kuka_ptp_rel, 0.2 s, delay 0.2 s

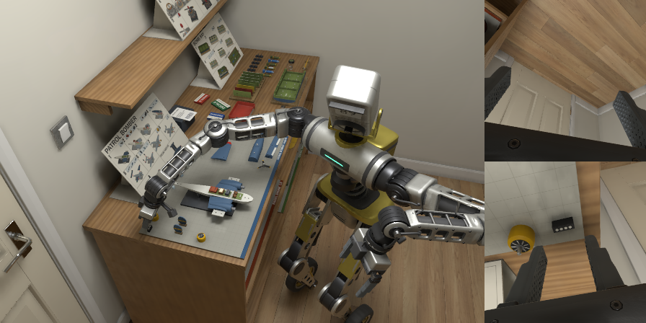R joints 88 37 -106 47 -99 69 -109, 618 -420 65, 19 -28 -94, 82 57 0, 42. L joints -8 107 29 128 111 -76 14, 359 282 272, 29 -17 -94, 50 86 0, 110. Torso joints 387. Base. Camera 948 569 1228, -46 -58 -67, -76 65 -3

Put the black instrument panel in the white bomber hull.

R: PTP_REL {A1 -2.13, A2 -0.77, A3 -0.06, A4 -1.34, A5 -0.21, A6 -1.98, A7 0.21}
L: PTP_REL {A1 0.18, A2 -0.20, A3 -0.04, A4 0.10, A5 -0.07, A6 -0.16, A7 0.04}
